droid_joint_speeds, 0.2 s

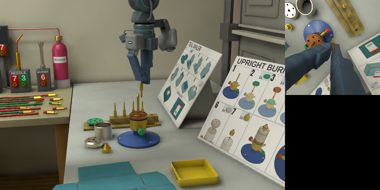R joints 8 48 77 0 54 69, 683 -96 178, 0 0 -100, 97 23 0, 3. Torso joints 229. Base. Camera 97 -1012 427, 52 82 -26, 84 -54 -1

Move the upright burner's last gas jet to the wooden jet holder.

[-0.12, 0.34, -0.39, -0.02, 0.08, -0.61, 1.00, 0.000, 0.000, 0.000, 0.00]
